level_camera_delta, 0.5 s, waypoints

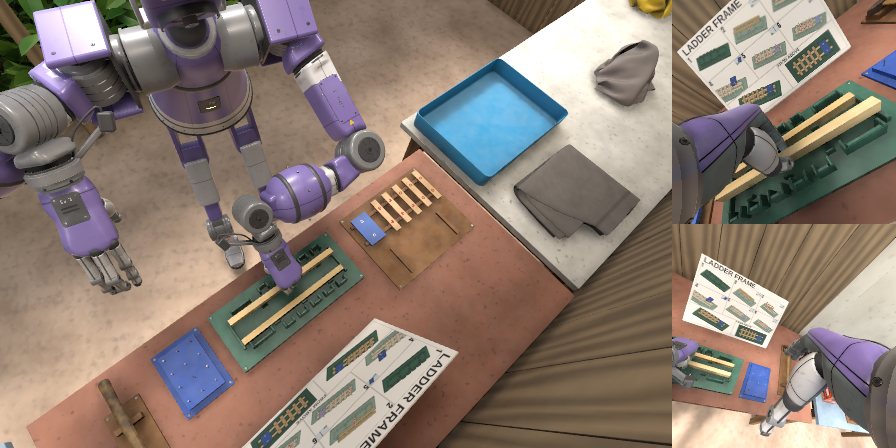R -291 588 222, 0 100 0, 42 0 -91, 96, tips 15 -12 123, 21 106 124, 4 106 125, -13 107 122. L -61 910 263, 0 100 0, -64 0 77, 1, tips 15 -37 124, 16 -60 125, 7 -45 63, -10 -43 56. Base. Camera 1770, 7 90 42, 100 -8 0

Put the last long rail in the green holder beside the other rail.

R500499500500500500500 L498520504500498501499t502486496i502514495m500500500r500500500 B500500500
